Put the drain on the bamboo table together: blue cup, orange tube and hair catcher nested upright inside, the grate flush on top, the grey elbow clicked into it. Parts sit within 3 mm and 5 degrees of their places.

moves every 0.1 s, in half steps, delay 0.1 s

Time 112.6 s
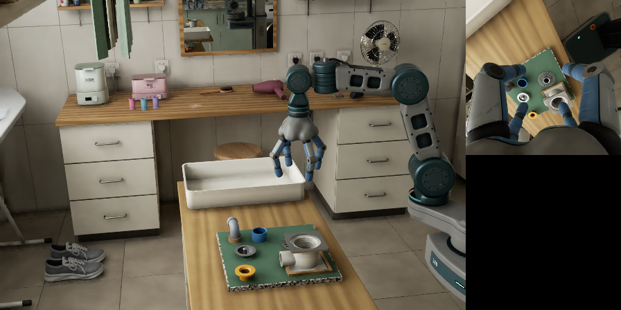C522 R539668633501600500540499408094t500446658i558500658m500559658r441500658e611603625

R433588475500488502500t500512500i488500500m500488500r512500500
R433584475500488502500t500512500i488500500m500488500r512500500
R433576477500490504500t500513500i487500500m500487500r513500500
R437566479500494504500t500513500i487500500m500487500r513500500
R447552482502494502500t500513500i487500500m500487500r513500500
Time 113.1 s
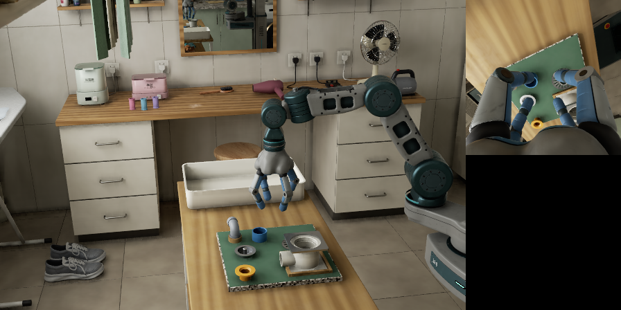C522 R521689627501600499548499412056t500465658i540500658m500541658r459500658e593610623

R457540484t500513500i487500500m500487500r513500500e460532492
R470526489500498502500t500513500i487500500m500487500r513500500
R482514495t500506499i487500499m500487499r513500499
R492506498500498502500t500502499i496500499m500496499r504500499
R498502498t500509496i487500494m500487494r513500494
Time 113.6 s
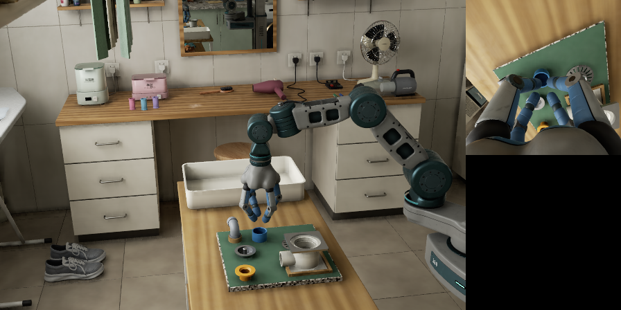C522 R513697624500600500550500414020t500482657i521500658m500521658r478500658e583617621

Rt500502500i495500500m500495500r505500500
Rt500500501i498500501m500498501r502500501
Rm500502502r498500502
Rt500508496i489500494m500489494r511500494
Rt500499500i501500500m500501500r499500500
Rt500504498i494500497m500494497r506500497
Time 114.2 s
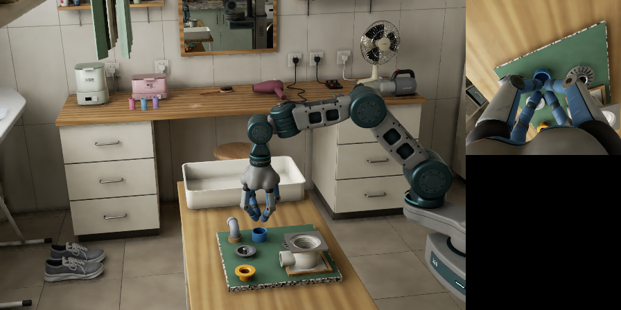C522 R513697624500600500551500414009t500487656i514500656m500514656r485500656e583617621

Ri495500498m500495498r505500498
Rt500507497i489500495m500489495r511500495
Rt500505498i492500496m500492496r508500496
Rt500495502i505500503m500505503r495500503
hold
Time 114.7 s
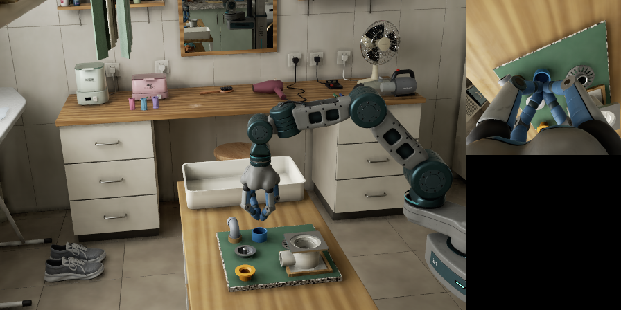C522 R513697624500600500551500414003t500489655i511500655m500511654r489500654e583617621

R498504500t500501502i500500503m500500503r500500503
R498510500t500503501i497500501
R498522502t500504500i495500500m500496500r504500500
R498536502t500505500i494500500m500494500r506500500
R498542500t500506500i494500500m500494500
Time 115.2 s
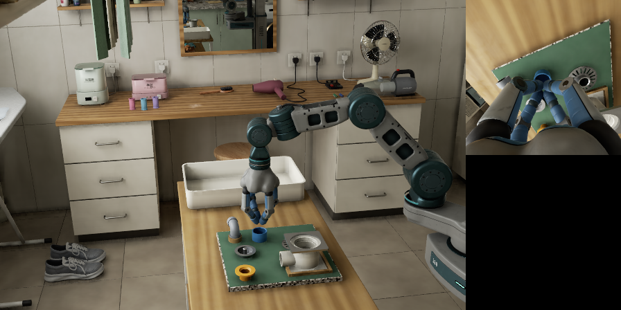C522 R512701624500600500551500414005t500488658i512500658m500512658r488500658e583618621

R498536500t500506499i494500499m500493499r507500499
R498528500t500506497i491500496m500492496r509500496
R500522500t500507496i489500495m500490495r510500495
R500518500
R502516500t500512494i483500491m500484491r516500491
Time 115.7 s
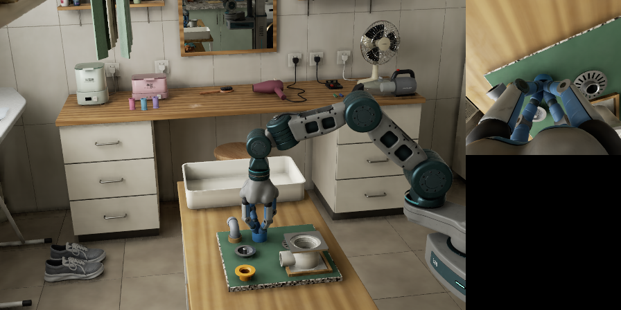C522 R512708624500600500551500414002t500490659i510500659m500510659r490500659e580620621

R500518500t500523486i467500476m500467477r533500477
Rt500533476i454500459m500455460r545500460
Rt500533475i453500457m500454458r546500458
hold
Rr545500459
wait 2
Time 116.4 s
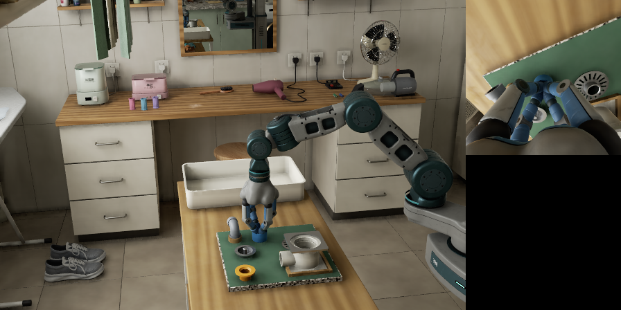C522 R512709624499600500551500414000t500492658i509500659m500509658r491500658e580621621

Rt500529479i458500463m500458464r541500464
Rt500515489i475500481m500476482r524500482
Rt500498497i499500495m500499495r501500495
Rt500491500i509500499m500508499r491500499
Rt500492501
Rm500507502r493500502
Rt500492503i508500503m500507503r493500503
Rt500491504i509500504m500508504r492500504
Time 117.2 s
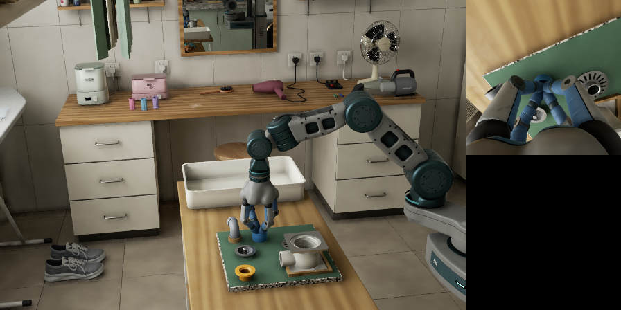C522 R512709624499600500551500414004t500488654i511500654m500511654r489500654e580621621

Rt500490504i510500504m500509504
Rt500489504i511500504m500511504r493500503
Rt500487505i512500505m500512505
Rt500486506i514500506m500513506r492500504
Rt500485506i515500506m500514506r491500504
Rt500484507i516500506m500516506r489500505
R500504500t500483508i517500507m500517507r488500506
R502492500t500481508i519500507m500518507r487500506
R504468496t500480507i520500507m500520507r486500506
R508444490t500479507i521500508m500521508r484500506
R521428475t500478507i522500508m500522508r483500506
R536426459t500476507i523500508m500524508r482500506
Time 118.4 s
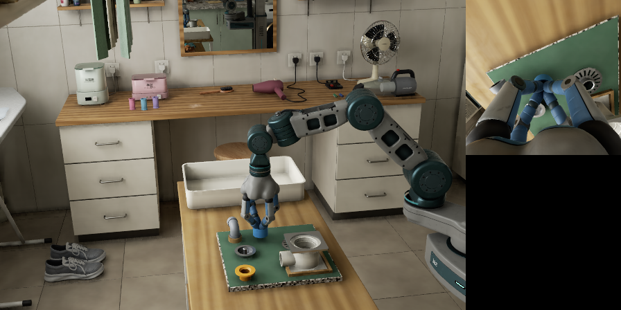C522 R513703623500600500551500414004t500488655i512500655m500511655r489500655e582618621

R550436442t500475508i525500508m500525508r480500507
R561452430t500474508i526500508m500526508r479500507
R565470423t500473509i527500509m500528509r478500508
R567482421t500472509i529500509m500529509r476500508
R565492427t500470508i530500509m500531509r475500508
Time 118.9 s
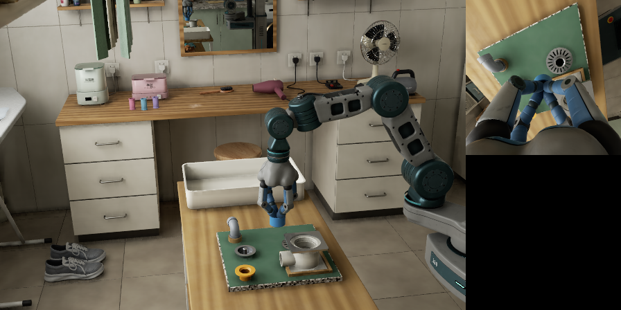C522 R526688608499600500551501414004t500488655i512500655m500511655r489500655e596608616

R559500434t500469508i531500509m500532509r474500508
R546504446t500468509i532500510m500533510r472500509
R536506455t500467509i534500509m500535510r471500509
R523506471t500465509i535500509m500536509r469500509
R515504483t500464510i536500510m500538510r468500510
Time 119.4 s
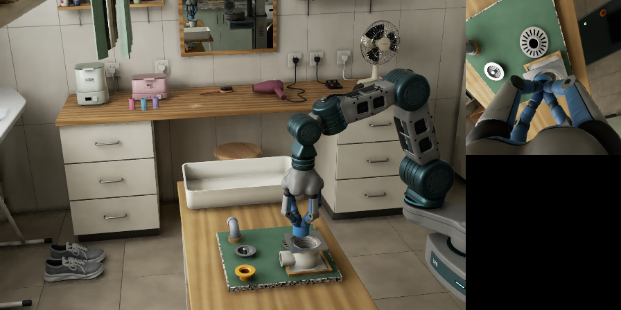C522 R539688592499600500551501414004t500488655i512500655m500511655r489500655e606604612

Rt500463510i538500510m500539510r466500510
R502500498t500462510i539500510m500541510r465500510
Ri540500510m500542510r463500510
Rt500461510i541500510m500544510r462500510
Ri543500510m500545510r461500510
Ri544500510m500547510r459500510
Rt500460510i545500510m500548510r458500510
Ri547500510m500549510r457500510
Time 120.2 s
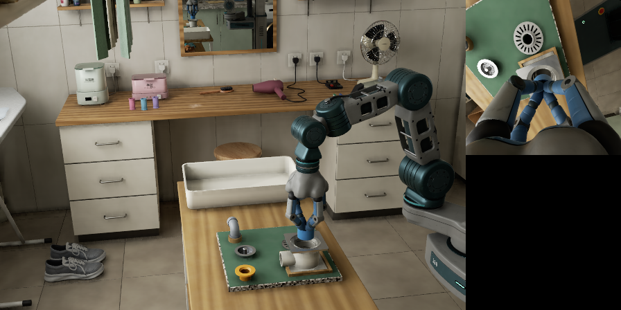C522 R541688590500600500551500414004t500488655i512500655m500511655r489500655e607603612

Ri548500510m500551510r455500510
Ri549500509m500552509r454500510
Ri551500509m500554509r452500510
R500504498i552500509r451500509
R500512498i553500509r450500509
R500524496r448500509
R500532498r447500509
R500536500r446500509
R500536502
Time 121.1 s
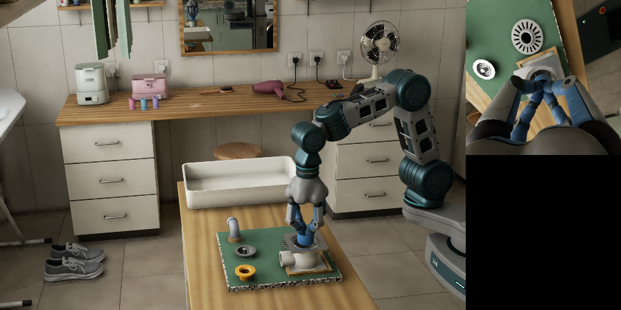C522 R541693590500600500551500414004t500488655i512500655m500511655r489500655e606604611

R500536500
R500532500e490510502
R500526500
R500518500
R500510498
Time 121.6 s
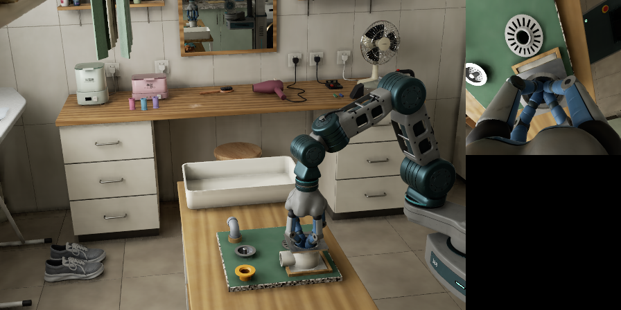C522 R541702590500600500551500414004t500488655i512500655m500511655r489500655e603606611

hold
hold
Rt500482509i525500510m500526510r474500510
Rt500495504i507500505m500507505r493500505
Rt500500502i501500503m500502503r498500503
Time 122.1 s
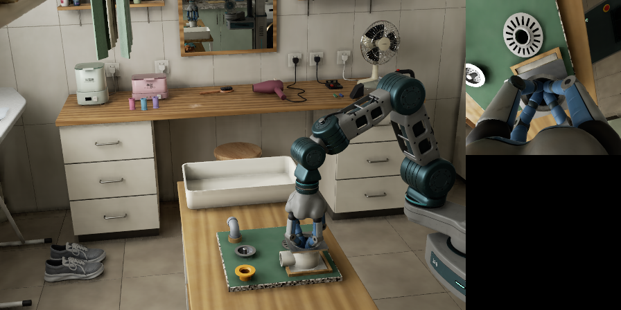C522 R541703590500600500551500414004t500488656i512500655m500511655r489500655e603606611

Rt500503501i498500502m500499502r501500502
Ri497500501m500498501r502500501
Rt500505500i495500500m500496501r504500501
Rm500495500r505500500
Rt500514492i480500488m500482489r518500489
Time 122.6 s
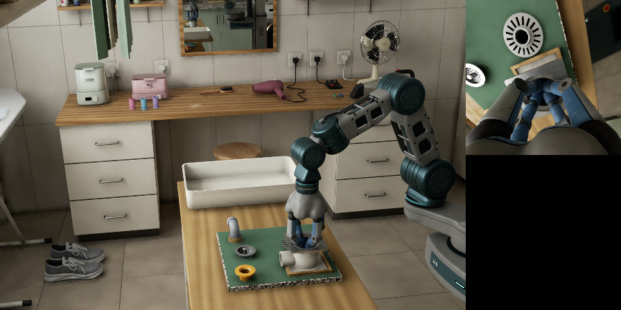C522 R541703590500600500551500414003t500489659i511500659m500511658r489500658e603606611

Rt500526483i463500473m500465474r535500474
Rt500534474i453500457m500454458r546500458
Ri454500458r545500459
hold
Rm500456460
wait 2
R500490500t500529479i459500464m500460465r540500465
R500478500t500516489i475500481m500476482r524500482
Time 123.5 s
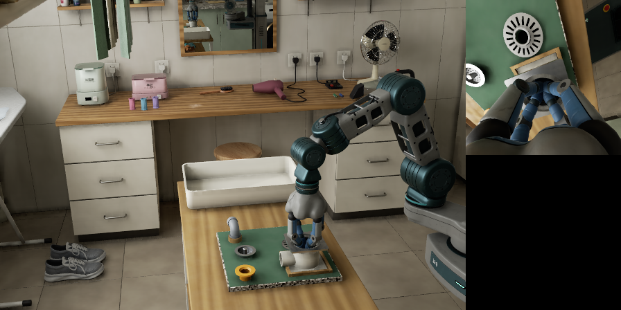C522 R541703590500600500551500414000t500492658i509500658m500509658r491500658e603606611

R500462500t500489498i507500496m500508497r492500497
R496452498t500474500i530500499m500530499r470500499
R482452493t500470501i533500501m500533501r467500501
R463460485t500476501
R435476473i512500500m500512500r488500500
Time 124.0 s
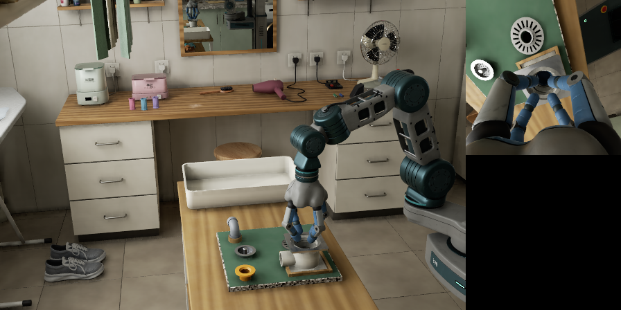C522 R540693589500600500551500414043t500469658i531500657m500531657r469500657e605605611

R413494465t500496500m500504500r496500500
R400512460i501500500m500501500r499500500
R398524458
R403532460i499500500r501500500
R413536465t500501500m500499500
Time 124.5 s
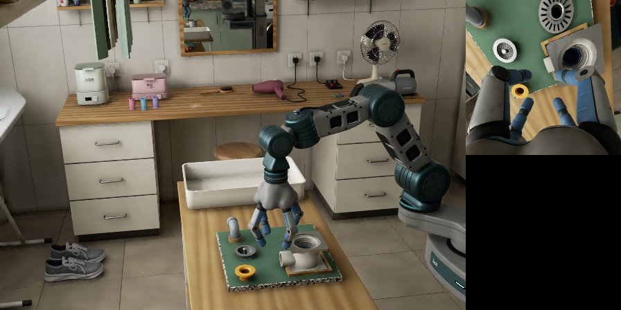C522 R518692581501600500551500414066t500457658i543500658m500543658r457500658e585612601

R429534471
R447530478
R465522485
R478514491
hold
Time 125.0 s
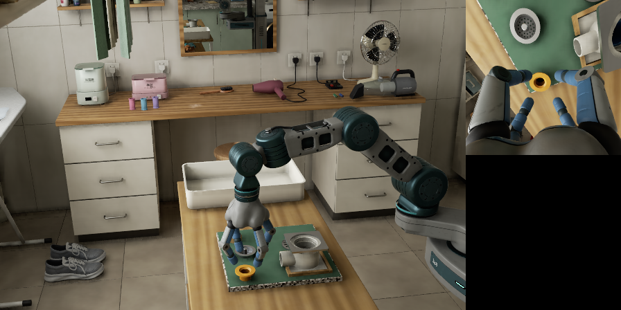C522 R502700573501600500551500414065t500458658i542500658m500542658r458500658e570623593

R498502498
R500500500
hold
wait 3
R500506500
R498516500e498510504
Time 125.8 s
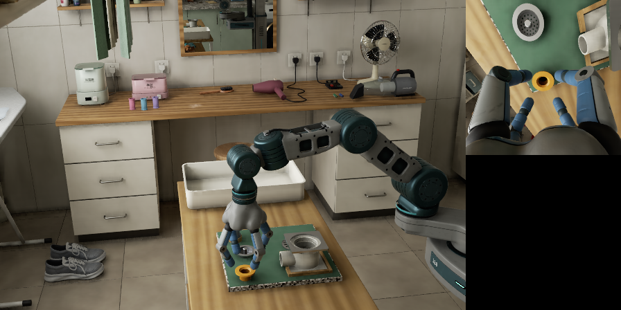C522 R500701573500600500551500414065t500458658i542500658m500542658r458500658e569624592

R498528500e496514504
R500534500
R500532500
R500524500t500505500i494500500m500495500r505500500
R500518502
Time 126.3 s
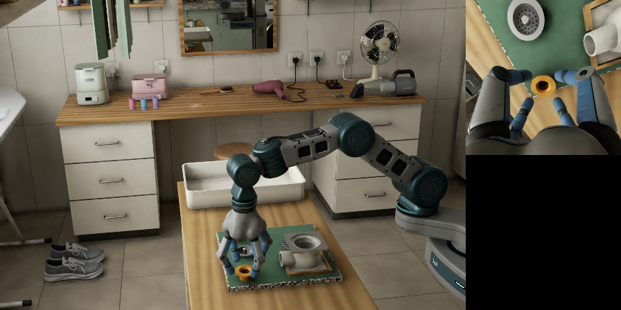C522 R500707573500600500551500414065t500458658i542500658m500542658r458500658e568627593

R500512500t500505500i494500500m500495500r505500500
R500506500t500505500i494500500m500495500r505500500
Rt500505500i494500500m500495500r505500500
R500500500t500505500i494500500m500495500r505500500
Rt500501500i498500500m500499500r502500500
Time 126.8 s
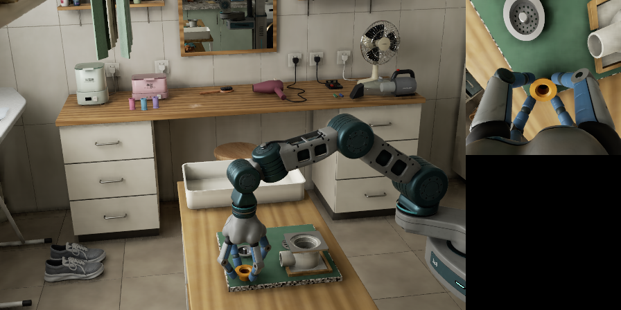C522 R500710573500600500551500414050t500466658i534500658m500535658r465500658e568628593

Rt500504498i493500497m500493497r507500497
Rt500508497i487500495m500487495r513500495
Rt500510496i483500493m500484494r516500494
hold
Ri485500494
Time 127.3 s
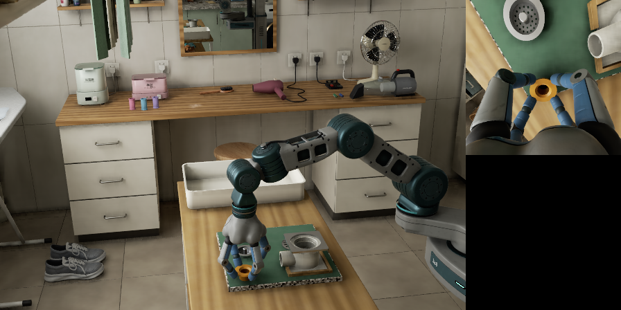C522 R500710573500600500551500414046t500468657i532500657m500533657r467500657e568628593

hold
hold
R500492500
R500480500
R504460502
R512444504
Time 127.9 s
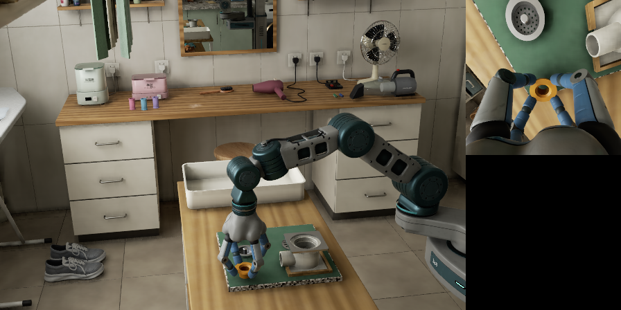C522 R500708573500600500551500414045t500468657i531500657m500533657r467500657e568627593

R530434511
R549434520
R571446529
R587460535
R595476540
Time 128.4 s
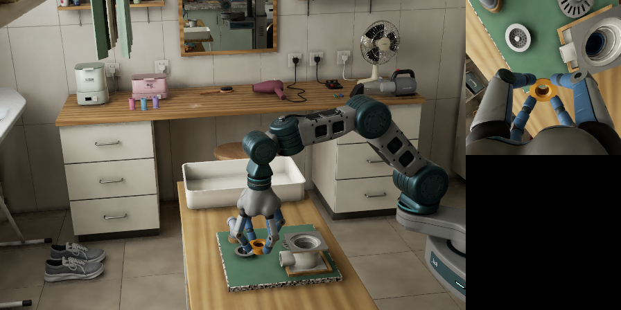C522 R512693578499600500551500414045t500468657i531500657m500533657r467500657e579617597

R597486540
R589494536
R579498531
R565502527
R551502520
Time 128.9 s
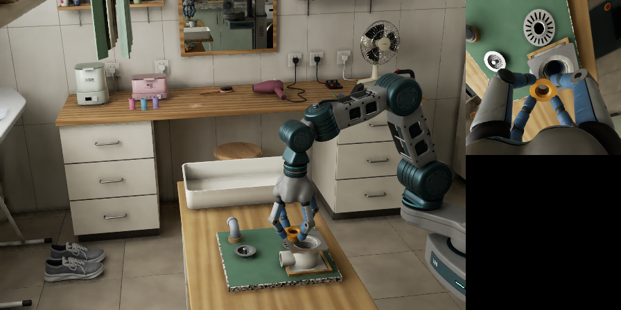C522 R535690587499600500551501414045t500468657i531500657m500533657r467500657e600606608

R533502513
R520500509
hold
hold
R500500500
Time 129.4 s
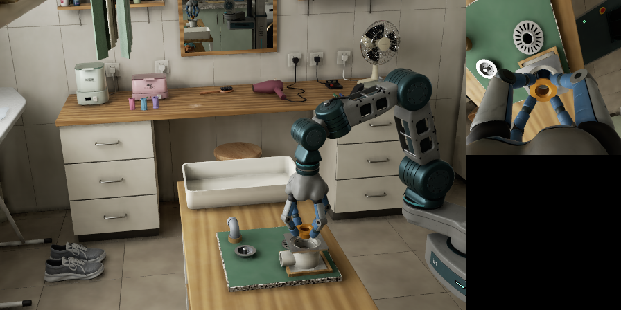C522 R541690590500600500551500414045t500468657i531500657m500533657r467500657e607603612

hold
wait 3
R502506500
R502514500
R502520500
R500524500e494508504
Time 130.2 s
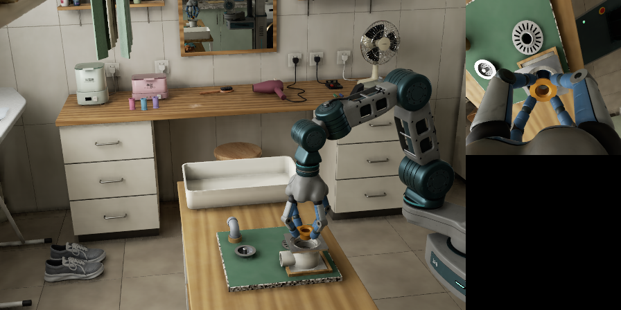C522 R541691590500600500551500414045t500468657i531500657m500533657r467500657e606604611

R500522500
R500518502t500506498i489500496m500489496r512500496
R500514500t500502500i496500499m500496499r504500499
R500510500t500499500i501500500m500501500r499500500
R500506500t500497500i503500500m500503500r497500500
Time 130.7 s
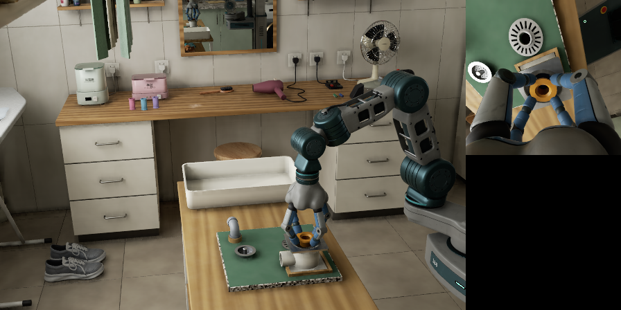C522 R541697590500600500551500414046t500468657i532500657m500533657r467500657e605605612

Rt500495500i505500500m500505500r495500500
Rt500494500i507500500m500506500r495500500
Ri507500500m500504500
Rt500494500i507500500
Rt500495501i507500501m500504501r496500501
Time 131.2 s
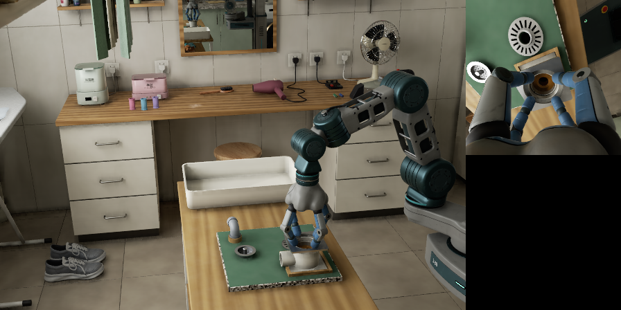C522 R541697590500600500551500414055t500463657i536500657m500537657r463500657e605605612

Rt500494501i507500501
Rt500494502i507500502m500505501
Ri508500502r495500501
Rt500494502m500505501
Rm500506501
R500498502t500509501i492500501m500490501r510500500
R500488502t500510501i490500501r511500500
R492476504t500513500i489500500m500488500r512500500
R478466507500496500500t500513500i487500500m500487500r512500500
